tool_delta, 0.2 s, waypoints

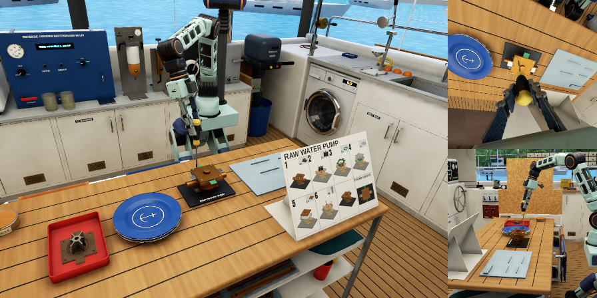R -82 468 956, 31 94 -17, 49 0 87, 32. Base. Camera 745, 2 50 87, 100 -5 0

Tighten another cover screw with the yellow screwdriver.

R500499500500500500468 B500500500
